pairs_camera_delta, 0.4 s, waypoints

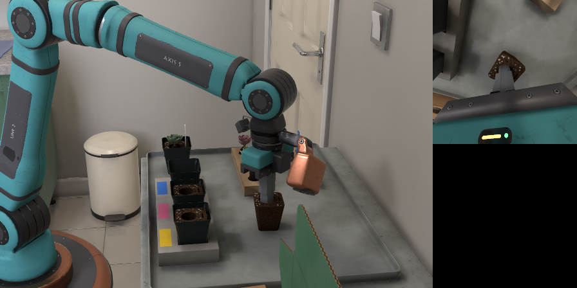R 102 111 1182, 1 91 41, 68 -30 66, 0. Camera 651, -1 -91 -41

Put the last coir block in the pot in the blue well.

position x=-1 y=-9 z=-4 grip=+8
